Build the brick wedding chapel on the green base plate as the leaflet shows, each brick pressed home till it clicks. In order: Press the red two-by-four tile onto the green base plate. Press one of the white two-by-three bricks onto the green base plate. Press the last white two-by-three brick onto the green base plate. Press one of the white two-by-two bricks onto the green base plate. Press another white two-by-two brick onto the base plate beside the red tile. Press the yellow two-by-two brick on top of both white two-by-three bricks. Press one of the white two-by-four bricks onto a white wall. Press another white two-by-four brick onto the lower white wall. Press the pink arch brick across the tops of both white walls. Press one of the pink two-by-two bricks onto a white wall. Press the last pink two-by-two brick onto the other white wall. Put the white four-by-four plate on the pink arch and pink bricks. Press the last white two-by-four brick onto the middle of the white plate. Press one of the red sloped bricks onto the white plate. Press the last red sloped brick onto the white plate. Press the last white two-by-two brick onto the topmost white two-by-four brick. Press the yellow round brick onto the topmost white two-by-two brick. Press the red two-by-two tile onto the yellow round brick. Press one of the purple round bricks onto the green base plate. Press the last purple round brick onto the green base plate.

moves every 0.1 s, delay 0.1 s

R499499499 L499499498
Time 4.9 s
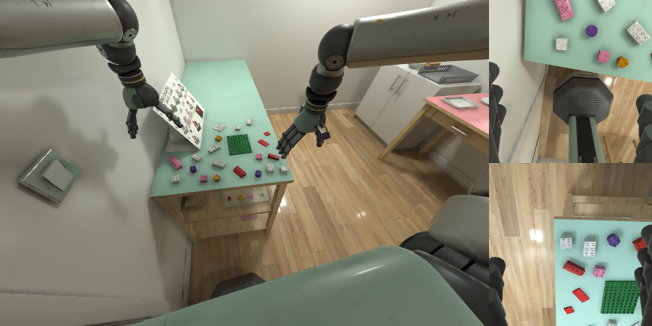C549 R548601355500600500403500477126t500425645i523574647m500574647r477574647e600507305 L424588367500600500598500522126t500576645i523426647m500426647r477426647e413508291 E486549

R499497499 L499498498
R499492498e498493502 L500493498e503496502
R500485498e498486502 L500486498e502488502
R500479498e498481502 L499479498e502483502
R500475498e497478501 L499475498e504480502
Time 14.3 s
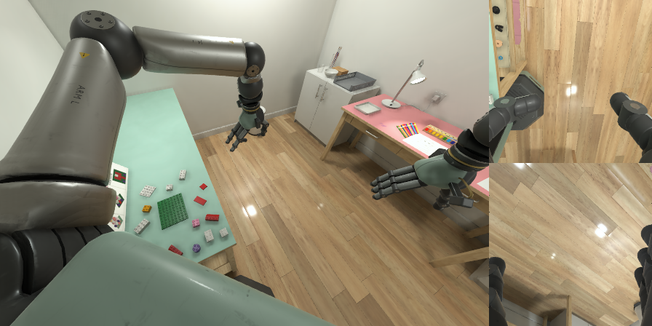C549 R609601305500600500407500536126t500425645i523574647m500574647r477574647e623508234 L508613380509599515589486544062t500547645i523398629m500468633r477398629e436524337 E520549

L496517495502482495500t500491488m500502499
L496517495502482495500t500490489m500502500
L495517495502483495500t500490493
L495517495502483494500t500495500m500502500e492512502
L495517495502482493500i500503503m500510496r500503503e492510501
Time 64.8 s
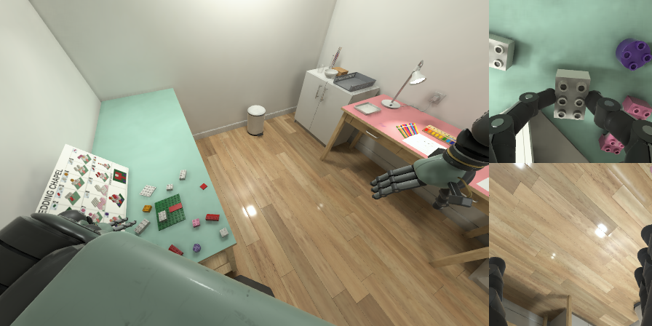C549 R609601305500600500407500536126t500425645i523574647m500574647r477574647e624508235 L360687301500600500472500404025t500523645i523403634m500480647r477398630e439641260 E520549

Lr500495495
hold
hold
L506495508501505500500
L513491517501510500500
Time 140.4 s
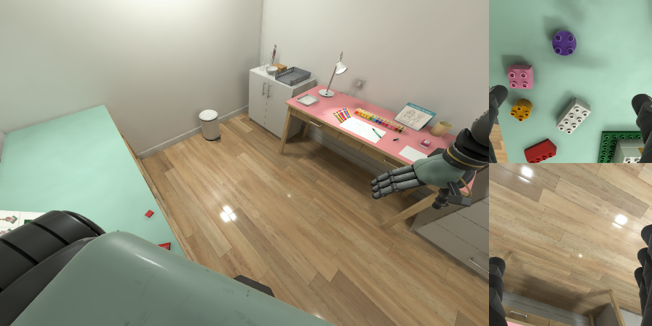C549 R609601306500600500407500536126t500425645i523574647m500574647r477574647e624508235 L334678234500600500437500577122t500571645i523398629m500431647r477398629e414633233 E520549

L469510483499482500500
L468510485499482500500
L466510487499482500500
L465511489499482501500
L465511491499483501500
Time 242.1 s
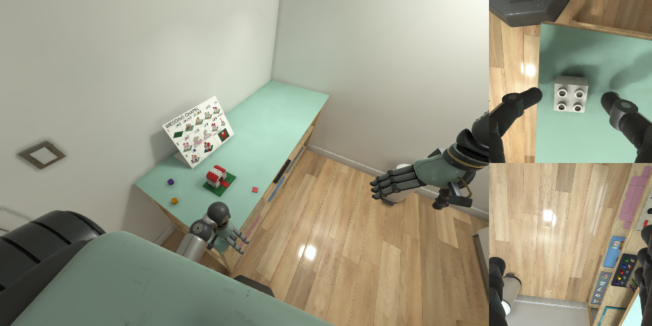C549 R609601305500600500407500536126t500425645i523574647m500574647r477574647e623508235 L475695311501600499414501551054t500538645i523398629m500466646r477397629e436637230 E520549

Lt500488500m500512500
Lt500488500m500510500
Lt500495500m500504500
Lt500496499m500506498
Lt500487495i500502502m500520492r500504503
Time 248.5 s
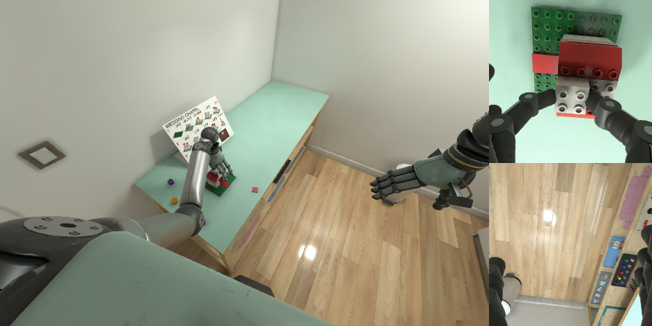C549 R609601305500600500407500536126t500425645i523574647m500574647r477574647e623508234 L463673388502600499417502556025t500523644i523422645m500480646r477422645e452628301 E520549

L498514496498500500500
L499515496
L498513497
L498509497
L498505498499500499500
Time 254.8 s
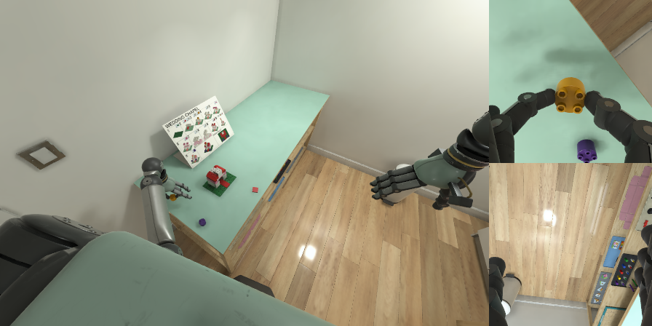C549 R609601305500600500407500536126t500425645i523574647m500574647r477574647e624508234 L407686358500600500401500486025t500522644i523411640m500479646r477421644e439639274 E520549

L529477523500516500500e503495519
L533474526500518499500e505494522
L537474526500518499500
L539476525500517499500
L540477525500516499500
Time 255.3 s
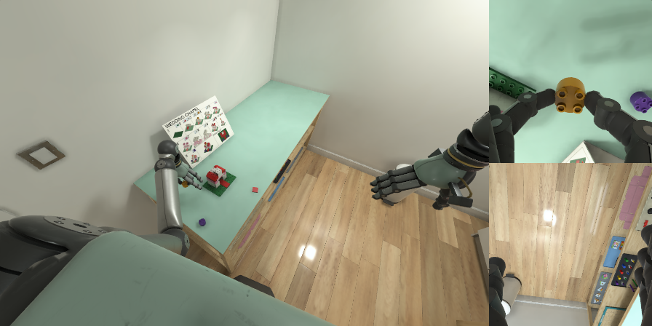C549 R609601305500600500407500536126t500425645i523574647m500574647r477574647e624508234 L425673371500600500401500517025t500522644i523411640m500479646r477421644e442636284 E520549

L541479524500515499500
L543482523499515500500
L545486521499514500500
L547491520500514499500
L544496517500512499500
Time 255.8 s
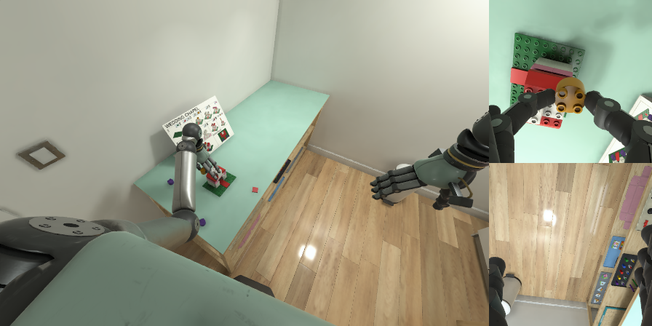C549 R609601305500600500407500536126t500425645i523574647m500574647r477574647e623508234 L449664383500600498410501544025t500522644i523411640m500479646r477421644e449630297 E520549

L535501511500509499500
L523503506501506499500
L510502502501503499500
hold
hold
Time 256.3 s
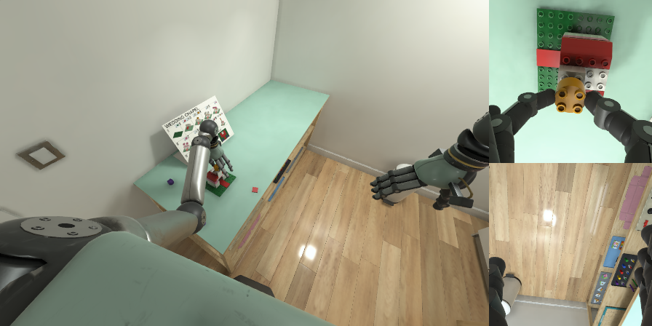C549 R609601305500600500407500536126t500425645i523574647m500574647r477574647e623508234 L463665388501600498417502555025t500522644i523411640m500479646r477421644e454627302 E520549

hold
L499499499
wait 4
L499499498
hold
hold
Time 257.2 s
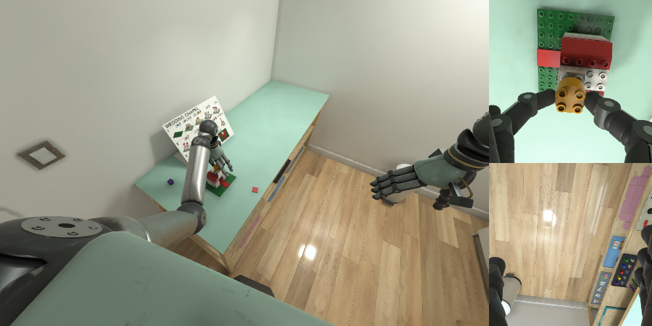C549 R609601305500600500407500536126t500425645i523574647m500574647r477574647e623508234 L463664388501600498416502555025t500522644i523411640m500479646r477421644e454627302 E520549

hold
L499501500
L499504500500500501500
L499506499
L499506499
L500504499
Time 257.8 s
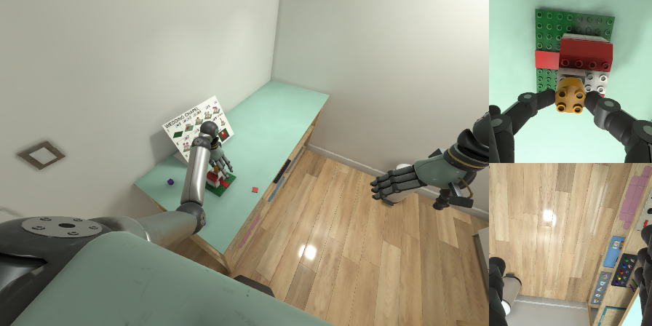C549 R609601305500600500407500536126t500425645i523574647m500574647r477574647e623508234 L462667388500600498416501555025t500522644i523411640m500479646r477421644e453627302 E520549

hold
hold
L499503498
L499506498
L499508497
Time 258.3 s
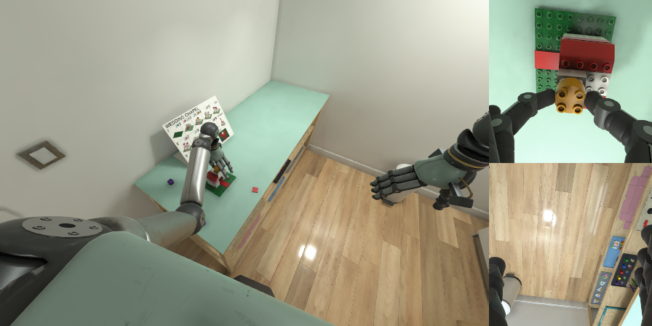C549 R609601305500600500407500536126t500425645i523574647m500574647r477574647e623508234 L462668388500600499416501555025t500522644i523411640m500479646r477421644e453627302 E520549

L499511497499500500500
L499511497
L499513496
hold
L499512496498500500500
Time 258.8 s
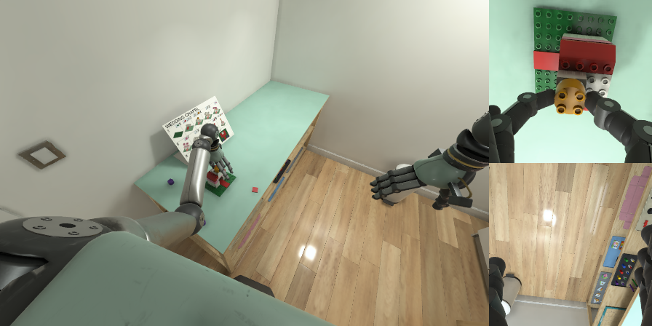C549 R609601305500600501407500536126t500425645i523574647m500574647r477574647e623508235 L462669388500600499416501555024t500522644i523411640m500480645r477421644e452628302 E520549

L499508497
L499504498
L499502499500500499500
L499501499
L499500499
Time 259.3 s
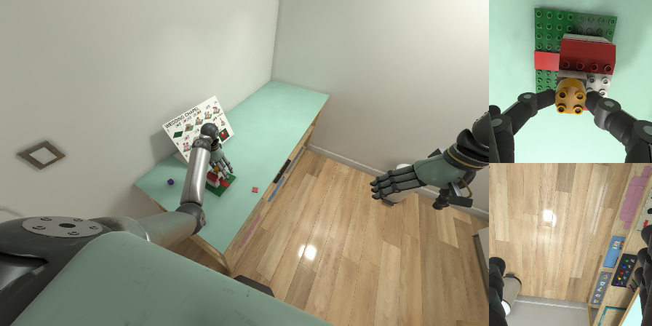C549 R609601305500600500407500536126t500425645i523574647m500574647r477574647e623508234 L462668388501600498416501555025t500522644i523411640m500480645r477421644e453627301 E520549

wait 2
Lt500487496m500519493
L499500499t500501500m500501500
L499499499m500499500
hold
L499499499t500500499
L499497499t500501500m500500499
L500493499t500505500i500499499m500496500r500498499
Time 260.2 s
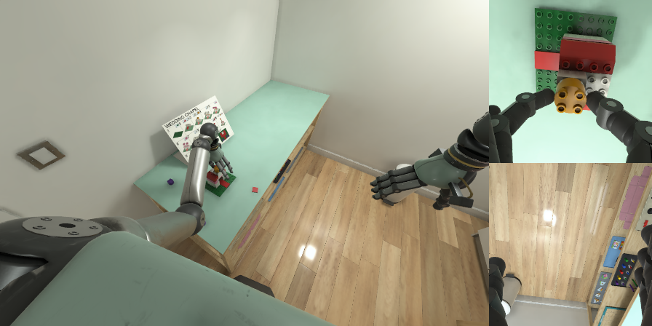C549 R609601305500600500407500536126t500425645i523574647m500574647r477574647e623508234 L462668388501600498416502555030t500525644i523411640m500477646r477421644e453627301 E520549

L500489499t500507500i500493495m500493500r500488494
L499489499t500506501i500494496r500486492
L499491500i500489491m500496501r500486492
L499494500r500487491
Li500493494r500490492
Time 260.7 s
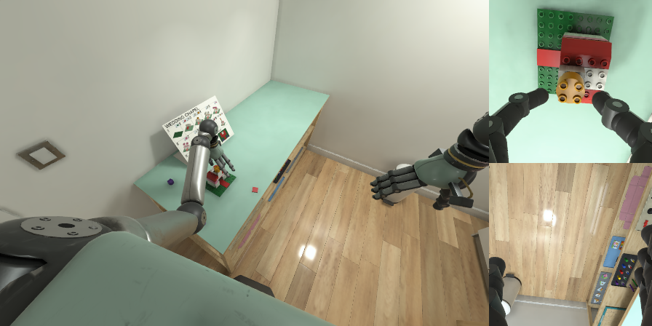C549 R609601305500600500407500536126t500425645i523574647m500574647r477574647e623508234 L462663388501600498416502555043t500531645i523404634m500470646r477406636e454627302 E520549

L500499499
Li500497498r500497497
Lr500496496
Lr500496496
Lt500502501m500498501
Lt500513504i500499499m500488503
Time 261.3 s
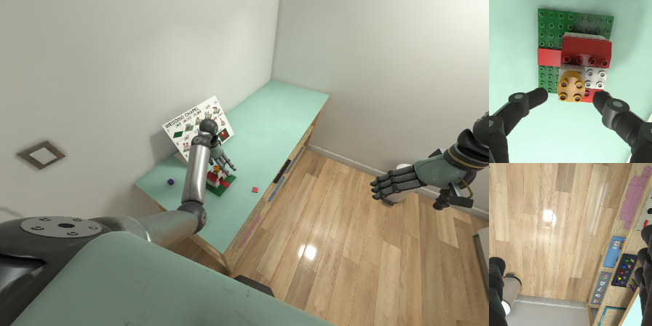C549 R609601305500600500407500536126t500425645i523574647m500574647r477574647e623508234 L463663388501600498416502555044t500531645i523398630m500470647r477401632e454627302 E520549

Lt500525504m500472503
Lt500536501m500464500r500497498
Lt500532498m500468497
Lt500522496r500496496
Lt500514496r500498498
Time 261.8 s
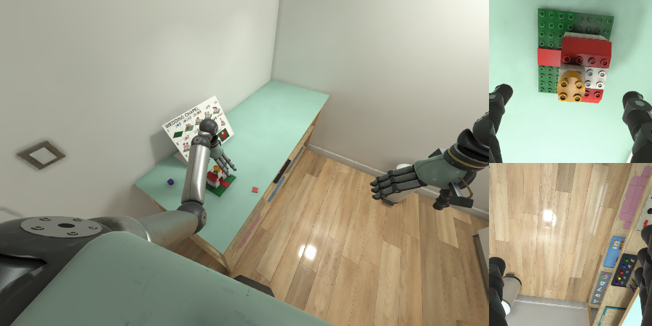C549 R609601305500600500407500536126t500425645i523574647m500574647r477574647e623508234 L463663388501600498416502555118t500567648i523399630m500431648r477399631e454627302 E520549

hold
Lt500503498
L501498499t500497499m500503499
L505495500t500493499m500507499
L510493501t500491499m500509499
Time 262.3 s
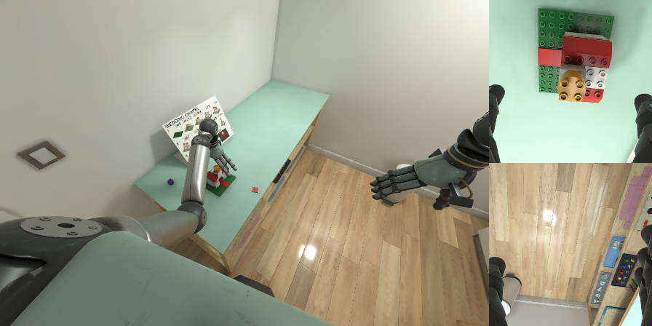C549 R609601305500600500407500536126t500425645i523574647m500574647r477574647e623508234 L463663388501600498416502555126t500573646i523399630m500429647r477397629e454627302 E520549

L514492501500499500500t500490500m500510500
L516493500t500490500m500510500
L517495499500499500500t500492500m500510500
L518496499500499500500t500493500m500511500
L518498498500499500500t500494499m500511500
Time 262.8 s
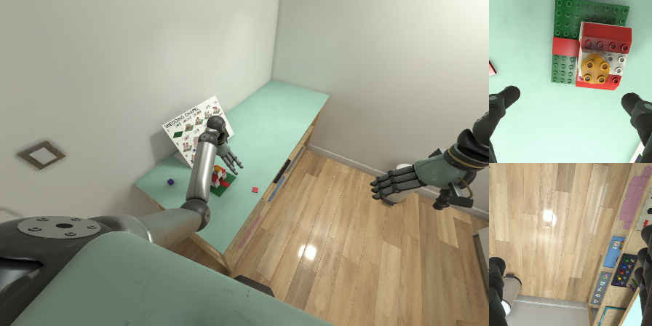C549 R609601305500600500407500536126t500425645i523574647m500574647r477574647e623508234 L472660388501600498416501554098t500560645i523399630m500444647r477397629e457625303 E520549

L517500497500499500500t500494499m500512498
L517502497501498500500t500493499m500512493
L517503497501498500500t500492500m500511489
L516504496500498500500t500491499m500510486
L515505495500498500500t500491496m500510490
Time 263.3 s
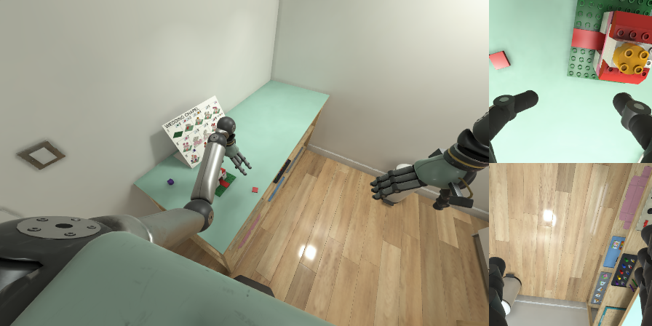C549 R609601305500600500407500536126t500425645i523574647m500574647r477574647e623508234 L482661387500600499414501551069t500551645i523399630m500463638r477397629e460625303 E520549

L515506495500498500500t500491493m500509495
L515507495500497500500t500491490m500504499
L515508495t500490487m500504500
L514509494500498499500t500490490
L514509494501497499500t500491494
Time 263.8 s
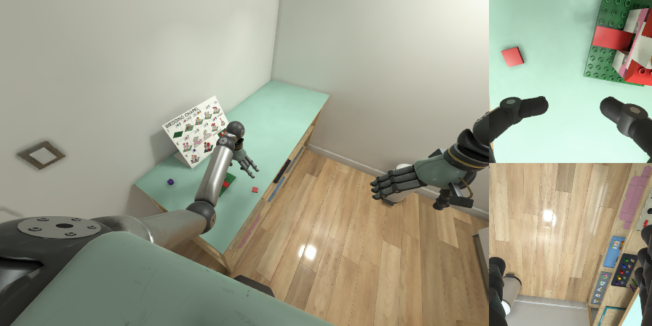C549 R609601305500600500407500536126t500425645i523574647m500574647r477574647e623508234 L490665384500600499412501547044t500535633i523399630m500473631r477397629e462625302 E520549

L513509494501496500500t500498502i500499499m500503499
L512510493500496500500t500499504i500501501m500511496r500504503
L512510494500497500500t500503500i500498498m500499500r500499500
L512510494500497500500t500499498i500498498m500497501r500499499
L512511494500496500500
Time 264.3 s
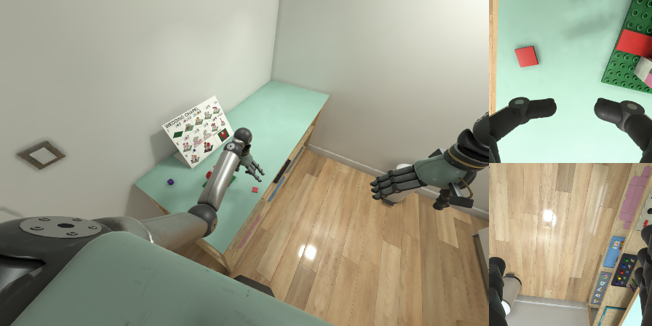C549 R609601305500600500407500536126t500425645i523574647m500574647r477574647e623508234 L498671381500600499409500541035t500531631i523399631m500479629r477399630e463626300 E520549

L512512494501496500500t500497499
L512511493501496500500t500497499i500497497
L511511493500495499500t500497500
L510512493500495499500t500498500
L510513493500495500500
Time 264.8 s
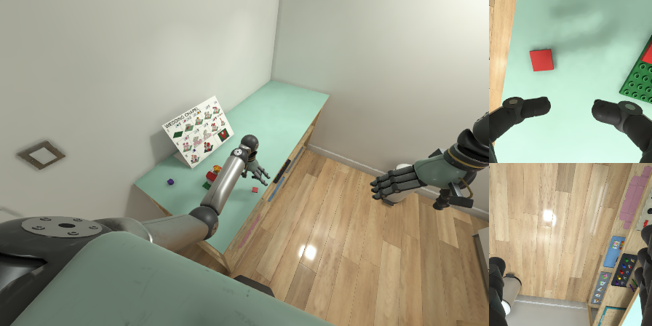C549 R609601305500600500407500536126t500425645i523574647m500574647r477574647e623508234 L505677378500600499406500533035t500528629i523400631m500475630r477398629e464627298 E520549

L510512493500495500500
L510512493500495500500
L510512493501495500500
L509513493501495500500
L508512494500495500500
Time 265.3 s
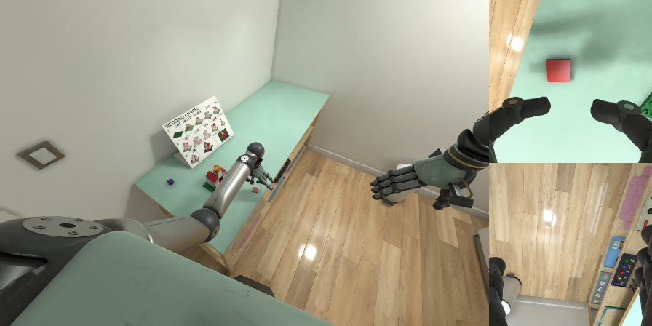C549 R609601305500600500407500536126t500425645i523574647m500574647r477574647e623508234 L511685374499600500403500524035t500527629i523400631m500475630r477398629e465627297 E520549

L506509495500496499500
L504514496500497499500
L501526497
L499525499
L498512500
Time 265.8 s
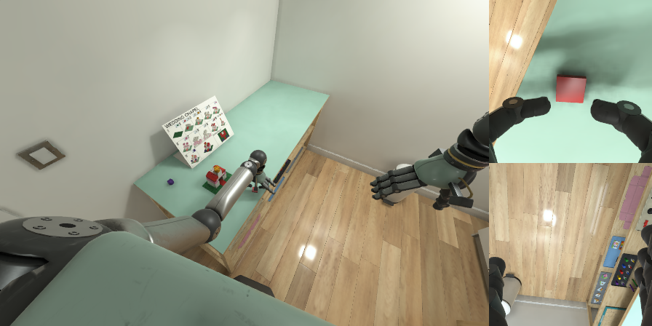C549 R609601305500600500407500536126t500425645i523574647m500574647r477574647e623508234 L514695372500600499402500518035t500527629i523400631m500475631r477398629e466627296 E520549

hold
hold
L499506499501500500500
L499513499
L498513499
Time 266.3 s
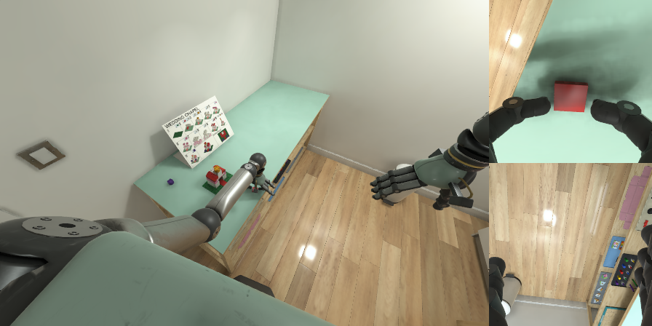C549 R609601305500600500407500536126t500425645i523574647m500574647r477574647e623508234 L514699373500600500402500518035t500527629i523400631m500475631r477398629e466627297 E520549

L498508499
hold
hold
hold
Lt500499500i500498498m500501501
L498501498t500496500m500504501
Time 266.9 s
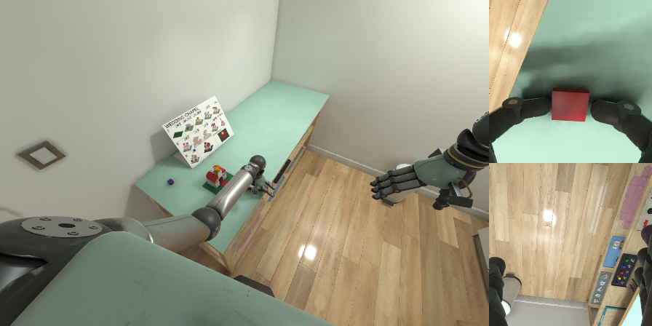C549 R609601305500600500407500536126t500425645i523574647m500574647r477574647e623508234 L514701373500600500402500518034t500527629i523400631m500475630r477398629e466627297 E520549

hold
L498500498t500496500m500504501
Lt500497500m500504500
Lt500501500m500502500
L499499499t500499499i500499499m500506498r500504503
L499498499t500496498i500503502m500509496r500506505
L499495499t500495497i500506505m500509496r500506505
L499492499t500494498i500506504m500507498r500506505
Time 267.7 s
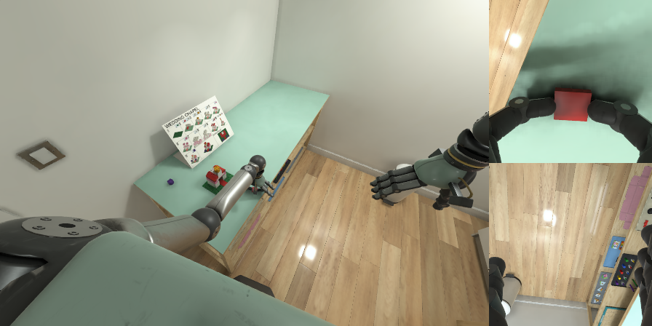C549 R609601305500600500407500536126t500425645i523574647m500574647r477574647e623508234 L514701373500600500402500518026t500524629i523402633m500480630r477401631e466627297 E520549

L499489499i500503502r500506505
L499487499t500494498m500508498r500507505
L499482499t500493497i500505503m500509496r500507504
L499478500i500506504m500511495r500507504
L499485500t500492497i500506504r500507504
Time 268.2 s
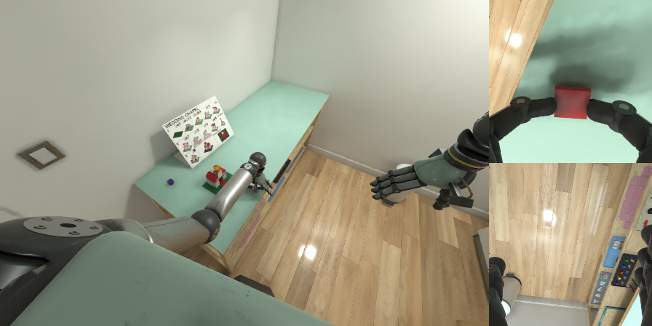C549 R609601305500600500407500536126t500425645i523574647m500574647r477574647e623508234 L514695372500600500402500518025t500523629i523409638m500481631r477410639e465628296 E520549

Li500505503r500507504
Li500503501r500507504
hold
Li500502501r500504502
Li500504502
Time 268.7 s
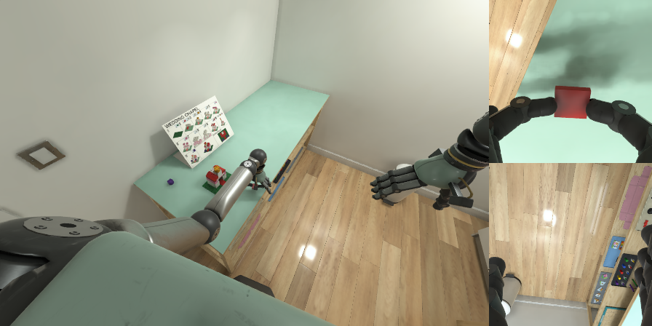C549 R609601305500600500407500536126t500425645i523574647m500574647r477574647e623508234 L514691372500600500402500518025t500523629i523417643m500480631r477420644e465628296 E520549

L494494500500501500500
L484486503500503500500
L475479506500506500500
L470473507500508500500i500502501
L466468508500508500500
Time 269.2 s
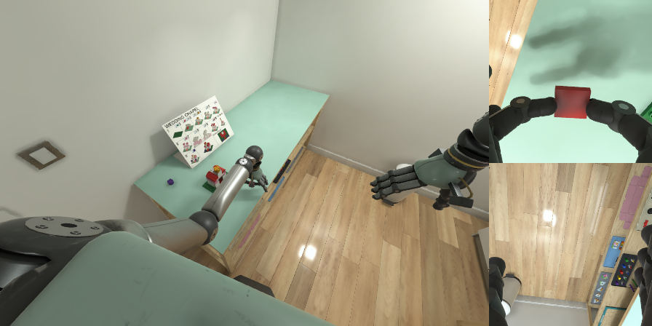C549 R609601305500600500407500536126t500425645i523574647m500574647r477574647e623508234 L508686374500600500403500523025t500523630i523420645m500480631r477422645e463629295 E520549

L465467509500508500500
L465468509500509500500
L465469509500509500500
L463471510500509500500
L460475510501509500500e491497509
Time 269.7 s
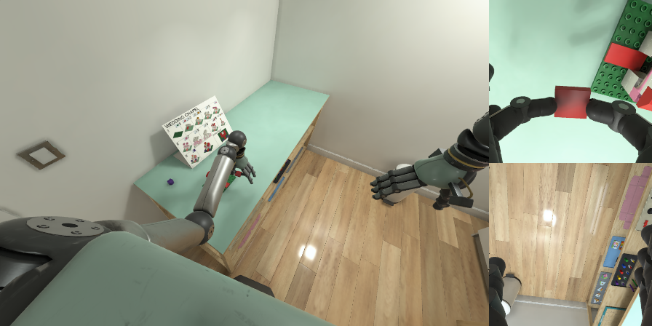C549 R609601305500600500407500536126t500425645i523574647m500574647r477574647e623508234 L490669379500600501408500539025t500523630i523422645m500480631r477422645e460629296 E520549

L458483510501508501500
L456492511500508501500
L459501510500508500500
L468509507500506500500
L479509505500504500500
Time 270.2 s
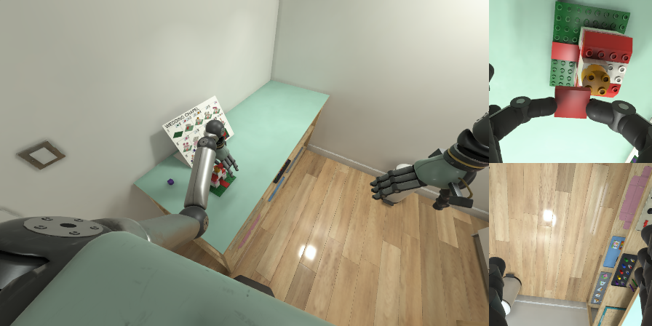C549 R609601305500600500407500536126t500425645i523574647m500574647r477574647e623508234 L468662386501600502415500553025t500523630i523422645m500480631r477422645e456628299 E520549

hold
hold
hold
hold
L499499499
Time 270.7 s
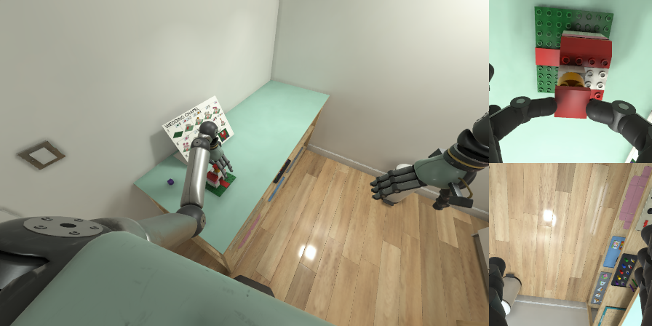C549 R609601305500600500407500536126t500425645i523574647m500574647r477574647e623508234 L463665387501600502417500556025t500523630i523422645m500480631r477422645e453628300 E520549

hold
L499501499501500501500
L499503499501499502500
L499505499
L499507499500499501500
L499506499
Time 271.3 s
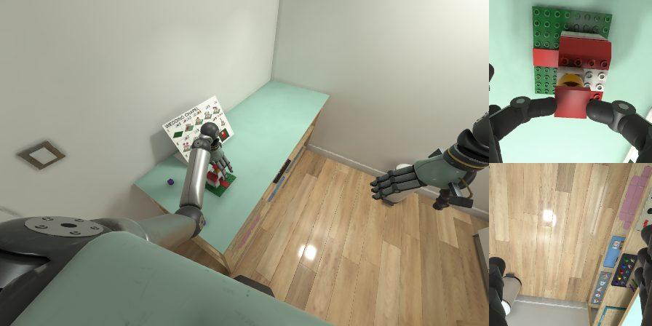C549 R609601305500600500407500536126t500425645i523574647m500574647r477574647e623508234 L462666387499600502417498555025t500523630i523422645m500480631r477422645e452629299 E520549

hold
hold
hold
L499501499500501500500
L500501498
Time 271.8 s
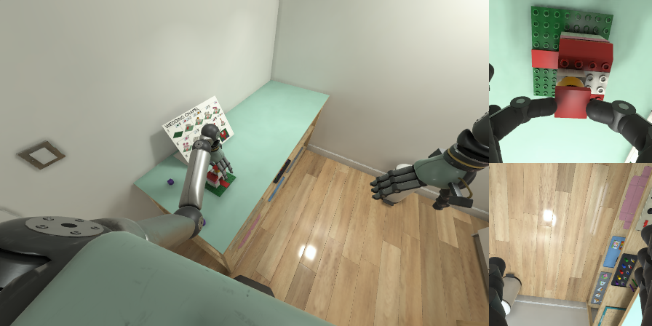C549 R609601305500600500407500536126t500425645i523574647m500574647r477574647e623508234 L462667388498600503416497555025t500523630i523422645m500481630r477422645e452629299 E520549

L500501498500501500500
hold
hold
hold
L499501498
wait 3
L499501498500501499500t500488493i500498499m500516492r500498499
Lt500484490m500523487
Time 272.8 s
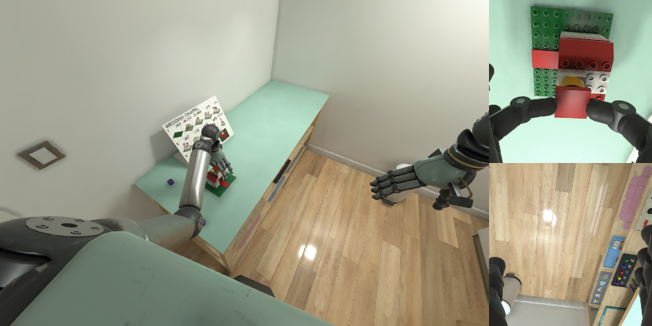C549 R609601305500600500407500536126t500425645i523574647m500574647r477574647e623508234 L463668387498600503417497556025t500523630i523422645m500481630r477422645e452629299 E520549

L499504497i500499499r500499500
L499507497t500483490i500501500r500501500
L499509497499500501500m500524487
L499511496
L498511496
